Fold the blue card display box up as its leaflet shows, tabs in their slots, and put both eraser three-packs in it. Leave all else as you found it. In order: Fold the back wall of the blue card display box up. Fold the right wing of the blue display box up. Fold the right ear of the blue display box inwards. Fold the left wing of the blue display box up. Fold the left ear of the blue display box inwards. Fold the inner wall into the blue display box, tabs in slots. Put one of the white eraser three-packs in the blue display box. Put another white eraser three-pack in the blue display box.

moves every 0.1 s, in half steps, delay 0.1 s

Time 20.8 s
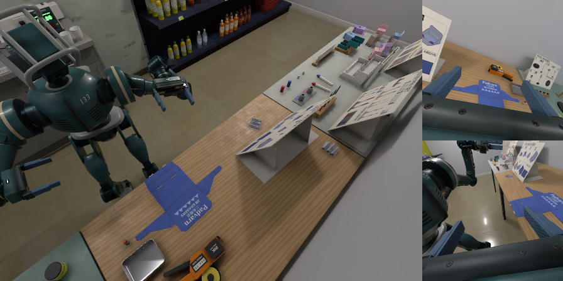C556 R360656327575527560563495423110e274697319 L467637384547522415419474448110e459689465

hold
R500494500 L500494500
R500482500e500482500 L500482500e500482500
R500466500e499466502 L500466500e498468499
R500454500e500456500 L500454500e500454500
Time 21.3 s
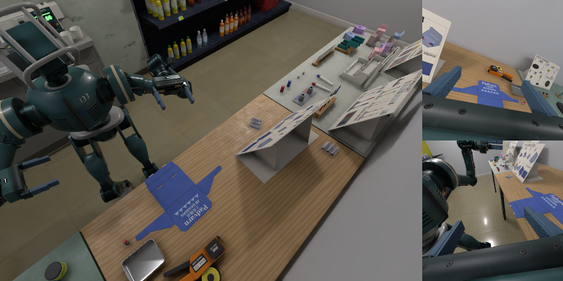C556 R360653326575527560563495423110e274696318 L468634384547522415419474448110e459687465

R500448500e503452495 L500448500e505446503
R500452500e502454497 L500452500e503450502
R500458500e500458500 L500458500e500458500
R500460500e500458500 L500460500e500460500
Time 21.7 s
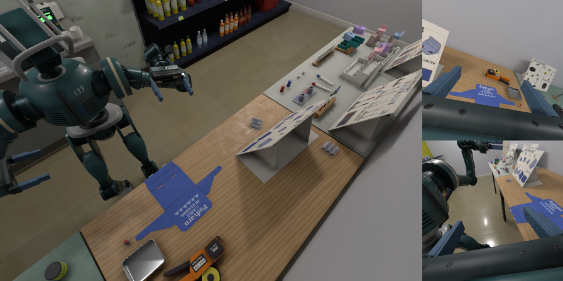C556 R360642327575527560563495423110e275685318 L467623384547522415419474448110e460676465

R500464500e499462502 L500464500e498466499
R500478500e496472507 L500478500e492482497
hold
hold
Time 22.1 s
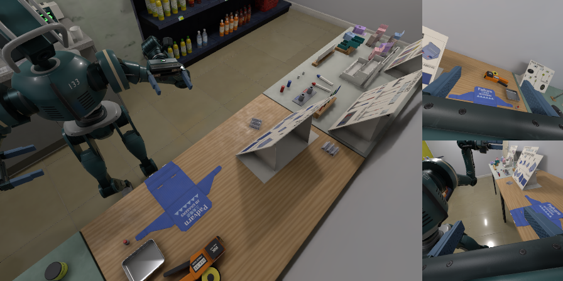C556 R360636327575527560563495423110e274677318 L467616384547522415419474448110e459669465

hold
hold
hold
B501500503
B505499512
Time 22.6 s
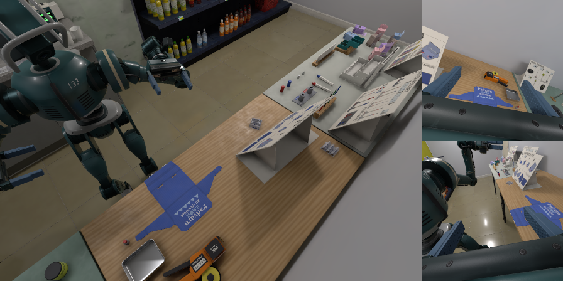C556 R360636327575527560563495423110e274677319 L467617384547522415419474448110e459669465

B511499526
B517499540
B522498552
B525498562
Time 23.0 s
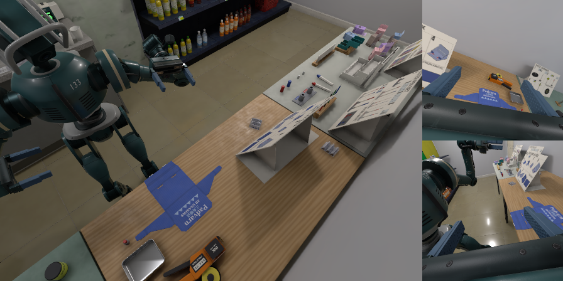C556 R369636325571527565569495428110e284677310 L472617390554522419423474442110e457669470

B528498568
B530498571
B530498571
B528499568
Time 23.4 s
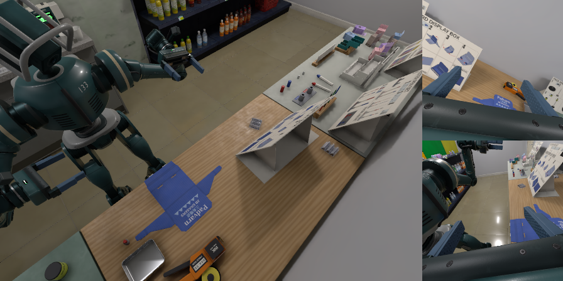C556 R393636322556527578582495443110e313677291 L481617407569522431436474428110e450669482

B525499562
B521499553
B516499541
B511499527
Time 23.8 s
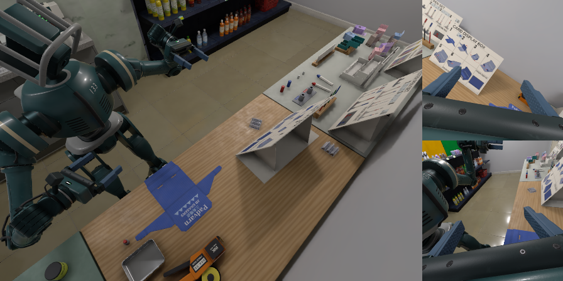C556 R417636325540527588592495460110e344677279 L487617425581522445451474417110e442669493

B505499513
hold
hold
hold
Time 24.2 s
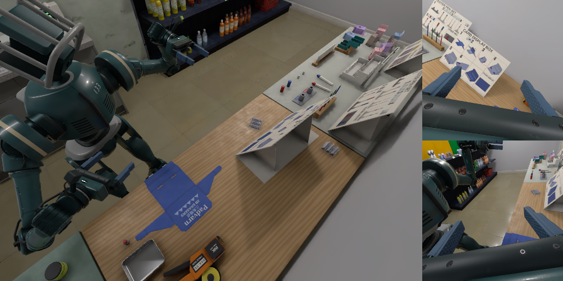C556 R423636326535527590593495465110e353677277 L488617430584522450456474414110e439669495

hold
hold
hold
R527512489500506500460 L492522476506516499460
R552522479502512501500 L487544451511530498460
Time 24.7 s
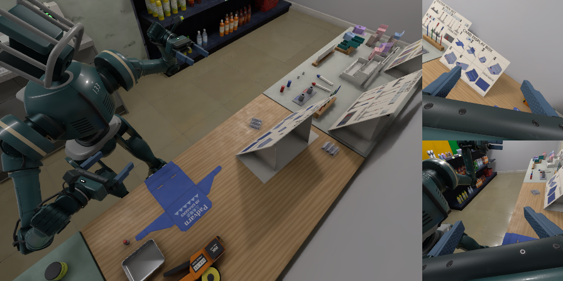C556 R423636326535527590593495465110e353677277 L487617430584522450456474414110e439669495

R560526474503514499500 L485552442512536496460
R560528474503514499500 L482554443512536496460
R560526474502514501500 L478554445512536496460
R560526474502514501500 L478552445512536496464
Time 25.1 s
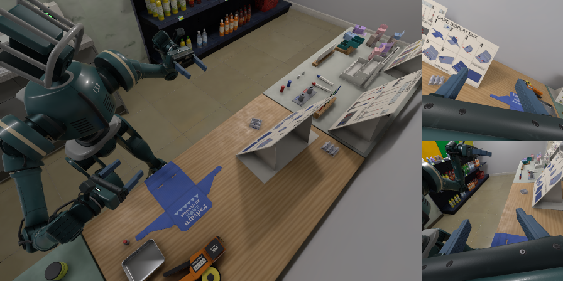C556 R435642321544525586590496456079e356679278 L484627418570526433435483426082e436678491

R559526472502514501500 L481552445512536496500
R558526473502514501500 L482554447512536496500
R560526474500516500500 L481554449512536496500
R560526474500516500500 L479552448512534496500
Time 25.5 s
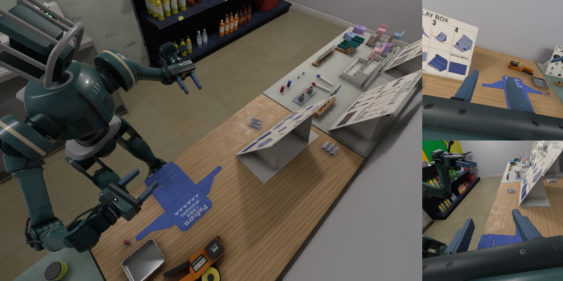C556 R448648315552524582585498447070e360679280 L480639406550531419417492445047e433684489

R558526473503514499500 L479554448511534498500
R559528472503514499500 L481554449514536497500
R561528473502516501500 L481552449514536497500
R558526473502514501500 L480552451512536496500
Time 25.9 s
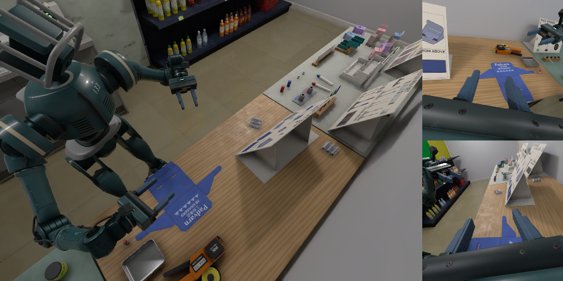C556 R461654309561523576578498438070e365679282 L475651394528538412405498469046e434684488

R558526473502514501500 L478554452512534496500
R555524474502514501500 L481550456512532496500
R533514486500510500500 L489530473507520497500
R510504495
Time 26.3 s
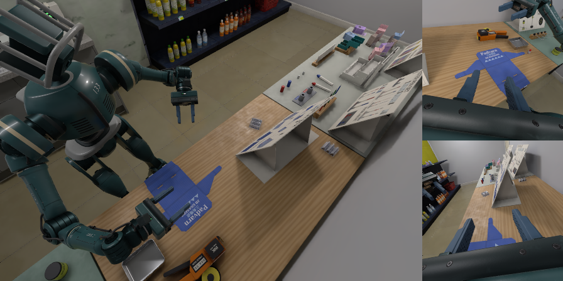C556 R474659303568523570572500430070e371678284 L471663383506546411400503495046e439683484

L497500501
hold
R500506500 L501504496502502501500
R503526502495500508500 L493522478506516499500
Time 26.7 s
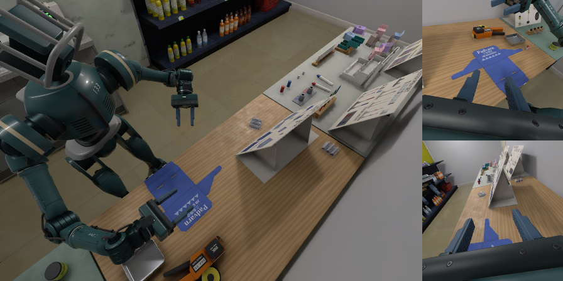C556 R476660302569523568570500429070e372678285 L470664382503547412400504498046e439684483

R508548503489500517500 L485542461511530498500
R509558501487500520500e509496504 L482554455512534496500
R508560503485500519500 L480554454512534496500
R508560503485500519500 L479554455512536496500
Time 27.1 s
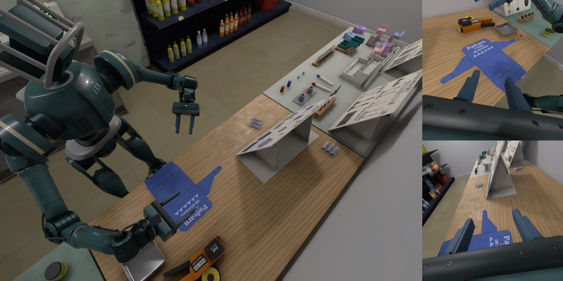C556 R477669303566534567570502429070e373678285 L468672375488553416402505517046e444684477

R506560502485500519500 L482554455512536496500
R508560503486502522500 L482554455514534497500
R508558503486502522500 L481552456515534495500
R506556502485500519500 L482552457513534494500
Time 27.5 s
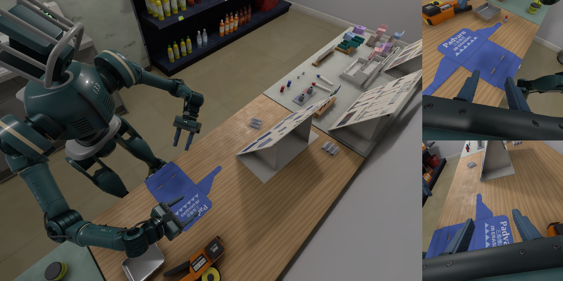C556 R479682303560551562569505428070e375676285 L463684365468561427410504543046e450686464

R506560502485500519500 L484552459512534496500
R507558500485500519500 L484552459512536496500
R506554502486500517500 L486548460512532496500
R504532501492502512500 L492530476507520497500
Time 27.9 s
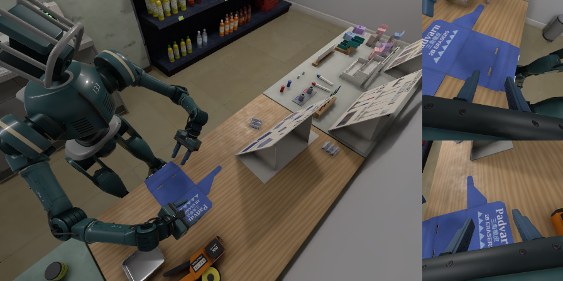C556 R480695304551566555568508427070e379674287 L459696355452568445425501566046e455685448

R500510500 L497510493
hold
hold
R501534498 L500534493
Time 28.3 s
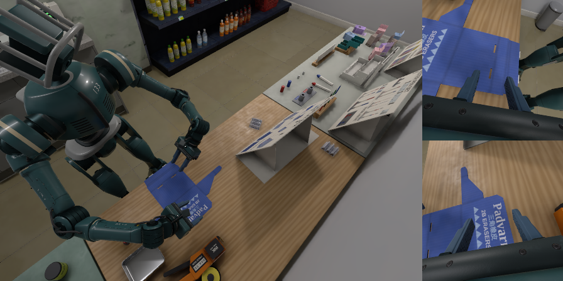C556 R480700304548570553567509427070e381674287 L458700352448571451432500573046e456685443

R503564499 L498566489
R502554501 L498556492
R500528500 L499530497
R500518500 L500518500
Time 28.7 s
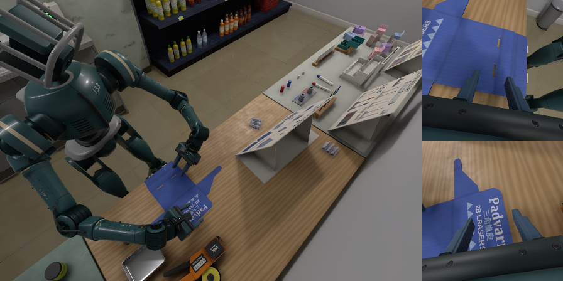C556 R481709304548570553567509427070e381677289 L458709350448570451431500573046e454688443

R500516500 L500518500
R500510500 L500518500
L499522502e492510497
hold
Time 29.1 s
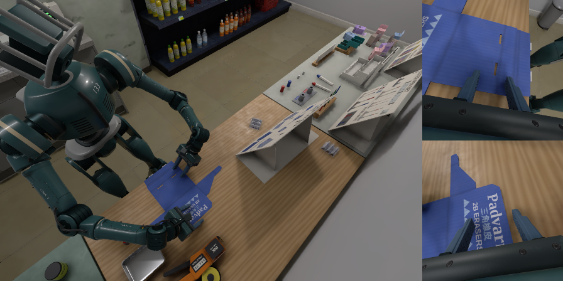C556 R481712304548570553567509427070e381677290 L458712350448570451431501573046e453688443

hold
hold
L499522502
hold
R503502499 L501522503506500499500
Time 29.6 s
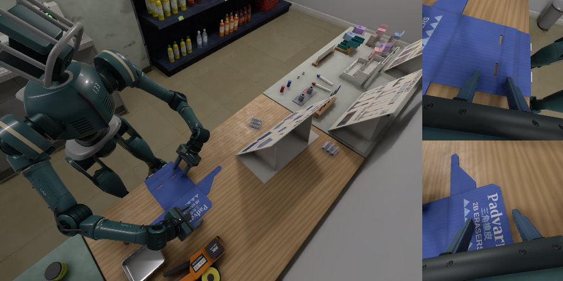C556 R481712304548570552567509427070e381678290 L458712350448569450431501573046e452689442

hold
L498522503
hold
hold
R493502507
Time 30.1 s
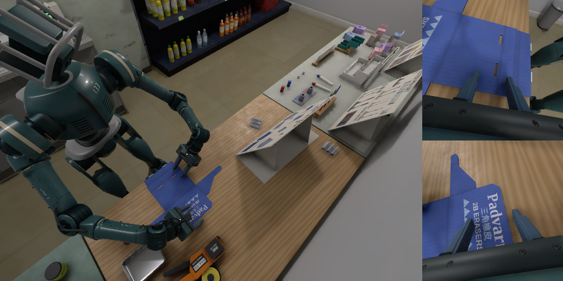C556 R481712304548570552567509427070e381678290 L458712350448569450431501573046e452689442

R486500515
R487494513
R495486508
R495474511
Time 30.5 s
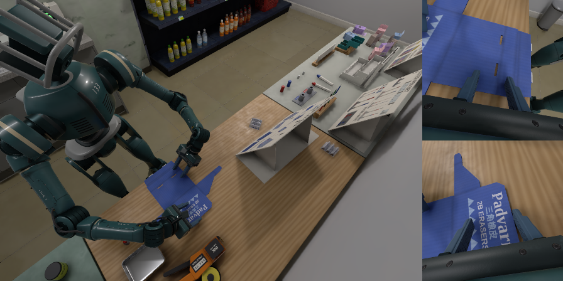C556 R478711306549570552567508426072e378679289 L458712350448569450431501573046e452689442

R490458515
R486450522e495496492
R487454523
R505490503
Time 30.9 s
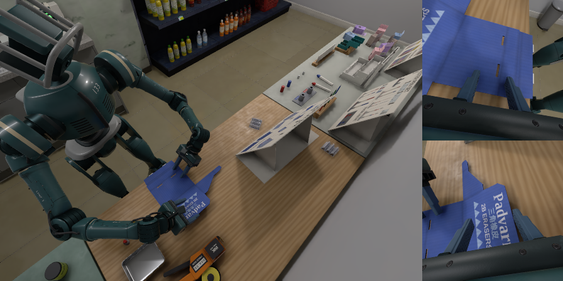C556 R476702307549570551566507426072e376678287 L458712350448569450431501573046e452689442

R524526482
R523544479
R510544492
R501528498
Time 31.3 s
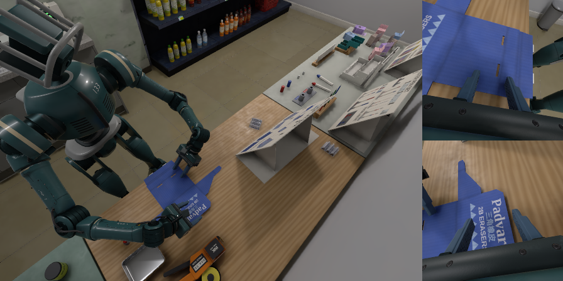C556 R479707305548570553567509427070e379677289 L458712350448569450431501573046e452689442

hold
hold
hold
R497510501500502500500
R493518500500504500500
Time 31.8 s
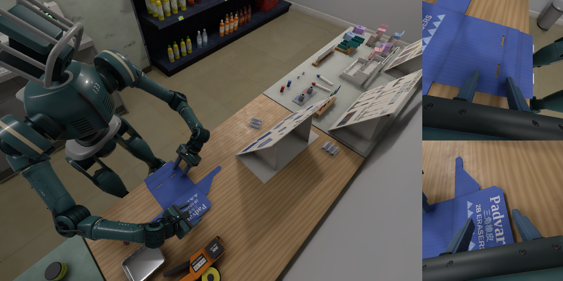C556 R479709305548570552567509427070e379678289 L458712350448569450431501573046e452689442

R491514503
R492502509
R491476513
R487452516
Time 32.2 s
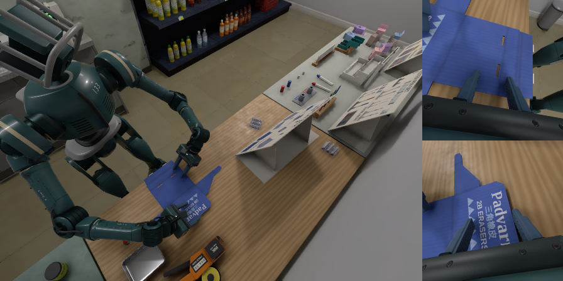C556 R477711306550570551566508425071e376680289 L458712350448569450431501573046e452689442

R486440522
R484440525
R475444534
R466448545e484502492
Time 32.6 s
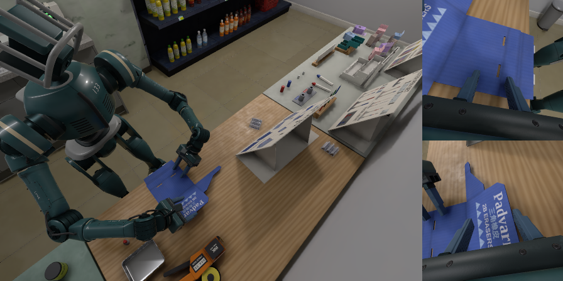C556 R475699308550570550565507424072e374677285 L458712350448569450431501573046e452689442

R454452559
R447458566
R441470572
R439482572
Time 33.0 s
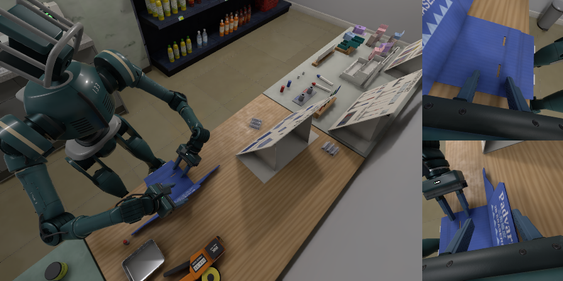C556 R466687319550570550565507425071e369678283 L458712350448569450431501573046e452689442

R436500573
R438516569
R444530564
R452540555
